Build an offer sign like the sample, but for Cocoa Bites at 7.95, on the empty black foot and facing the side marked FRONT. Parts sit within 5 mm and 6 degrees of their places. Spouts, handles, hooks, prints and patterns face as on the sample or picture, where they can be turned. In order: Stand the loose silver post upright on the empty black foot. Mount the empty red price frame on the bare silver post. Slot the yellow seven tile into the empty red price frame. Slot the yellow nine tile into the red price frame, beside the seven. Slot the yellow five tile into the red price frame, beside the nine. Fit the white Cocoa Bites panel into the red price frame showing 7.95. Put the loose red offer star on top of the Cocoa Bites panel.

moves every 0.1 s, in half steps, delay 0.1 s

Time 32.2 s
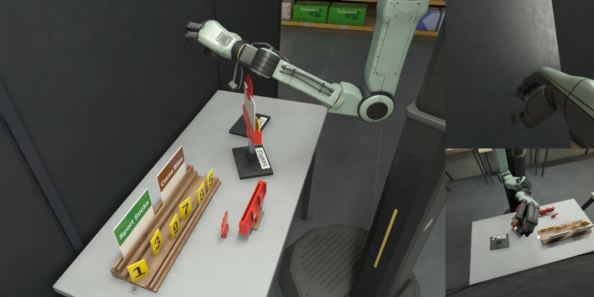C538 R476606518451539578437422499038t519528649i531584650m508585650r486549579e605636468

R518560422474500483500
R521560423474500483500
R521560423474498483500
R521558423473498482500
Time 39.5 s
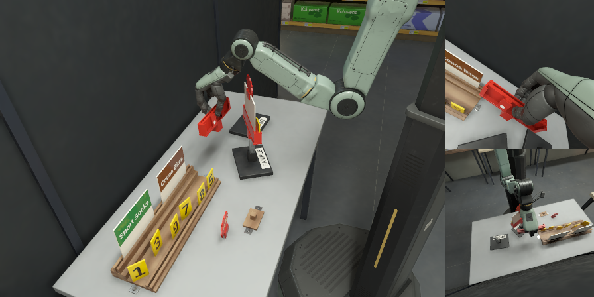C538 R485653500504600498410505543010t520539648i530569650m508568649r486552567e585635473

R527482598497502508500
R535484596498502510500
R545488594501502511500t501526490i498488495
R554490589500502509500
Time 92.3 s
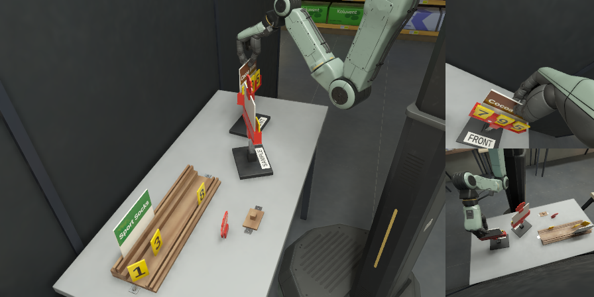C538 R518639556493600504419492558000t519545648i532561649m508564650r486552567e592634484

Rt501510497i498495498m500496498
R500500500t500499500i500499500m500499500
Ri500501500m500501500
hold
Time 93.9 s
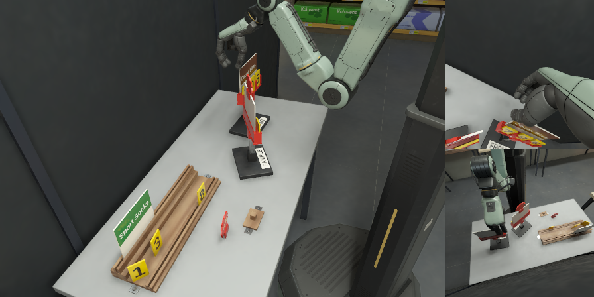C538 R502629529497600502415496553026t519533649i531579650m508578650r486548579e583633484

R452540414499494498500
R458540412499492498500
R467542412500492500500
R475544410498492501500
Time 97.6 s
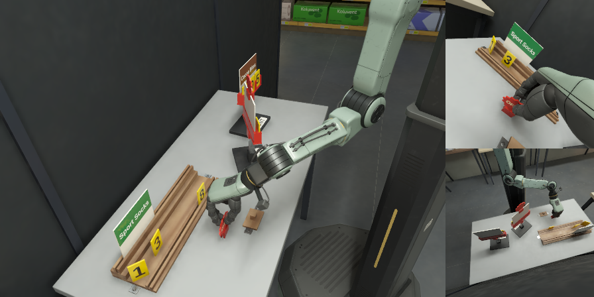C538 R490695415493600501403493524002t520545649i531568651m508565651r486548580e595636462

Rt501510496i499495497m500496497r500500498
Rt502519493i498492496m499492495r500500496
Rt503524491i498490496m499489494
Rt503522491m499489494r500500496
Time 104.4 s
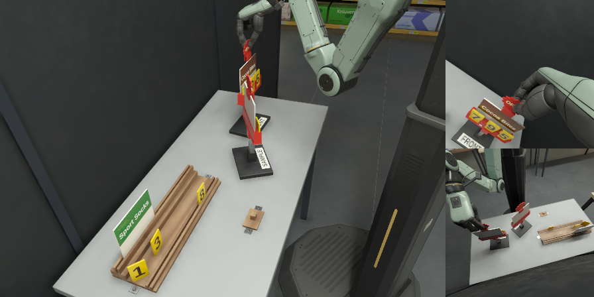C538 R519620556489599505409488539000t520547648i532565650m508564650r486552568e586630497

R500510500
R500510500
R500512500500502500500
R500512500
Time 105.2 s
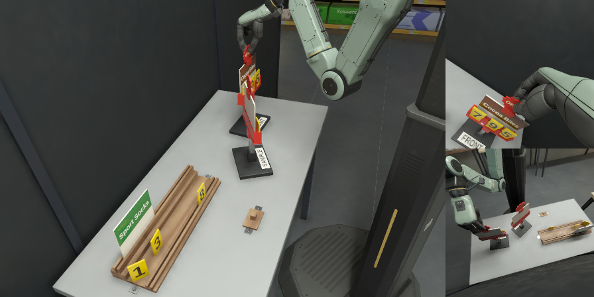C538 R519625556490599506409488541000t520547648i532565650m508564650r486552568e588632494

R500500500500500500500
hold
hold
hold
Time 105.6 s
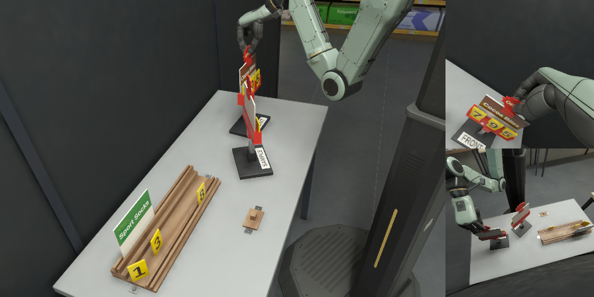C538 R519625556490599506410488542000t520547648i532565650m508564650r486552568e588632493

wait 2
Rt502518493i498492497m499490495
R500500500t501507498i499497499m500496498
Rt500499500i500501500m500501500
hold
Rt500499500i500501500
Ri500501500m500501500
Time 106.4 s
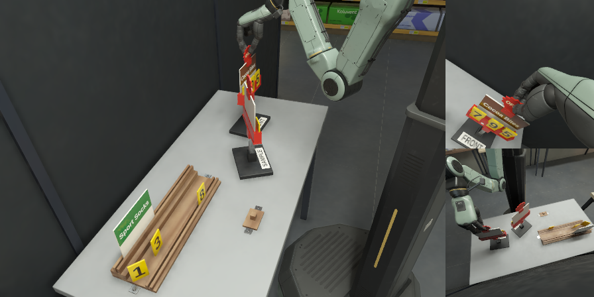C538 R519625556490599506410488542002t520545649i532566650m509565650r486552568e588632493

Rt500498500i500503500m500503500
Rt500494500i500506500m500508500r500499503
Rt500490500i499509500m500511500r500499506
Rt500489500i499510500m500511500r500499506
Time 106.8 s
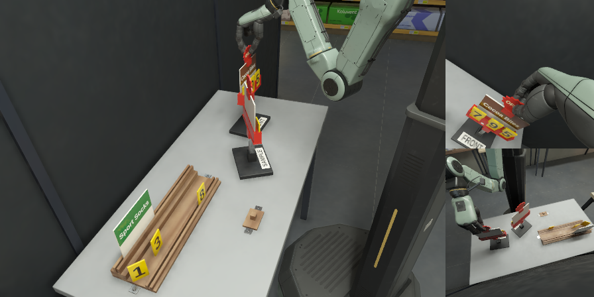C538 R519625556490599506410488542010t520541649i532570650m509571650r486551569e588632493

Rt500489500i499511500m500511500r500499506
Rt500490500i500510500m500509500r500498505
Rt500494500r500498505
hold
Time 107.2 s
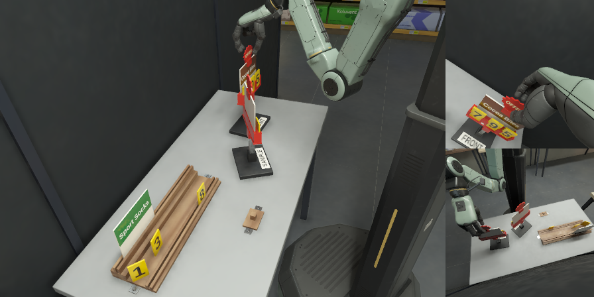C538 R519625556490599506410488542036t520529649i531583650m509584650r486549577e588632493

hold
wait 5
R500498500
R500484500
R502468499
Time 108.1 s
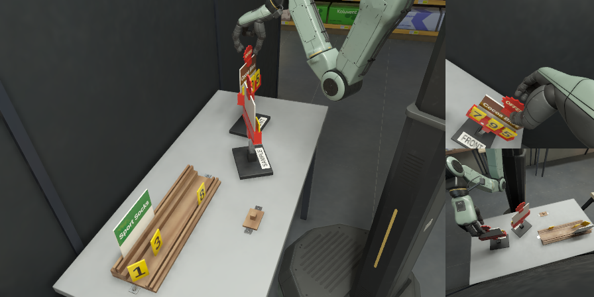C538 R519625556490599506410488542039t519527649i531585650m509585650r486549579e588632493

R516458501501498502500
R537454502503498505500
R561460506504500509500
R579470507506500513500
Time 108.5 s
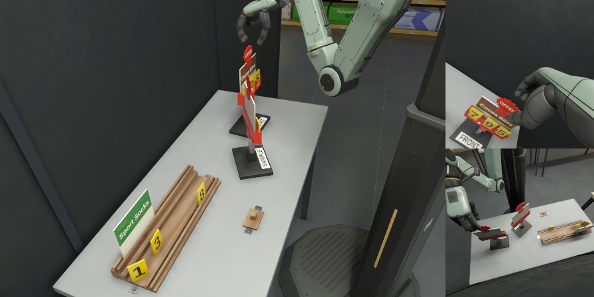C538 R524615556487599508410484541039t519527649i531585650m509585650r486549579e587631498

R585478506506500513500
R580482506505502511500
R563486506504500509500
R545490505503500505500
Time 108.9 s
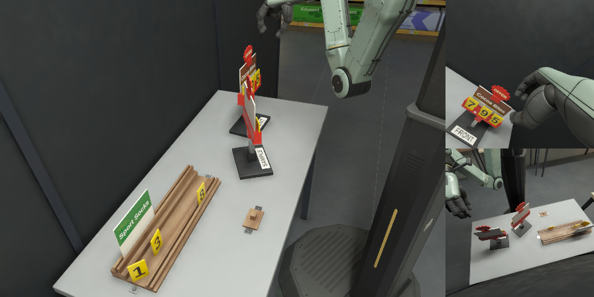C538 R542610558477596513412474540039t519527649i531585650m509585650r486549579e596632495

R524496504501500502500
hold
R500500500
hold
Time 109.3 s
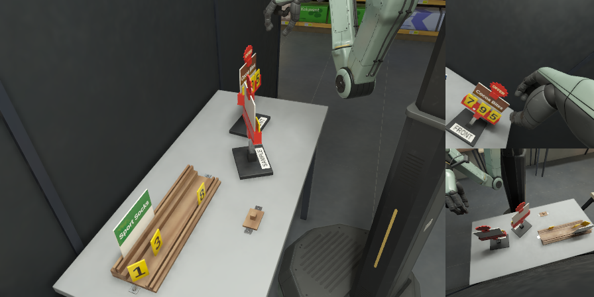C538 R546609558475596514413472540039t519527649i531585650m509585650r486549579e599633495

hold
hold
hold
hold
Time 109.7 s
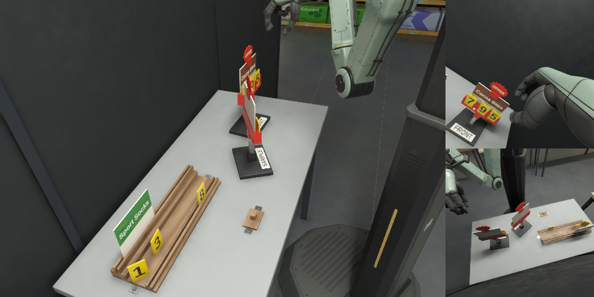C538 R546609558475596513413472540039t519527649i531585650m509585650r486549579e599633495

hold
hold
hold
hold
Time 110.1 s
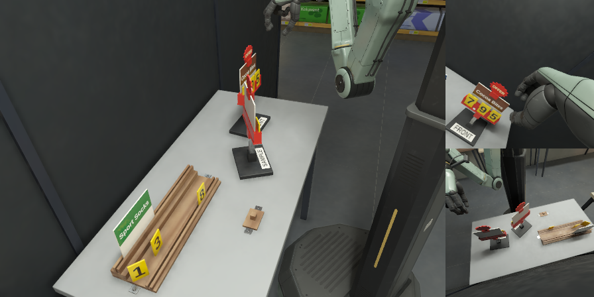C538 R546609558475596513413472540039t519527649i531585650m509585650r486549579e599633495

done
